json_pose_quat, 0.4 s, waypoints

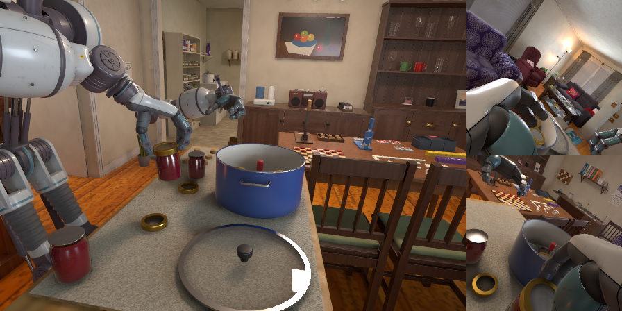R 544 -138 214, 9 13 -99, 82 55 14, 63, tips 21 15 153, 34 98 154, 9 98 155. L 633 205 259, -34 -89 -29, -92 38 -7, 88, tips 21 -4 153, 34 -112 154, 9 -112 154. Base. Camera 838 -847 442, -13 94 -32, 99 15 4
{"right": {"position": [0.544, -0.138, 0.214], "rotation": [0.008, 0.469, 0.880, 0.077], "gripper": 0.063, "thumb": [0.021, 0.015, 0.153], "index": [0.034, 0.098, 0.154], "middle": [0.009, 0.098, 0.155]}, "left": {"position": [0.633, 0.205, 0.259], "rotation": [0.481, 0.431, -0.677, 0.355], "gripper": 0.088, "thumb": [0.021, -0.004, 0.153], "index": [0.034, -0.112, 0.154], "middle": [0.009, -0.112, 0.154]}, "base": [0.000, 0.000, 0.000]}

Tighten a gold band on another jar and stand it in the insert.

{"right": {"position": [0.567, -0.075, 0.251], "rotation": [0.043, 0.220, 0.968, 0.109], "gripper": 0.048, "thumb": [0.023, 0.049, 0.147], "index": [0.032, 0.081, 0.152], "middle": [0.009, 0.082, 0.151]}, "left": {"position": [0.650, 0.128, 0.257], "rotation": [0.525, 0.375, -0.714, 0.273], "thumb": [0.021, -0.003, 0.153]}}
